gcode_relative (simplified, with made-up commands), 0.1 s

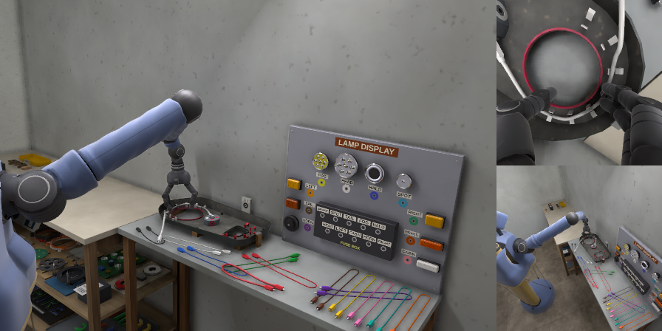R 711 -689 59, -2 -8 -100, 25 97 -8, 79, tips 0 -51 176, 15 50 178, -15 50 178. Base. Camera -1272 -596 832, 94 -19 -28, -19 -98 4

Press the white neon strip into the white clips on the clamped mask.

G91 G1 X0.1 Y-0.1 Z4.9 A0.0 B0.0 C0.0 S78.3
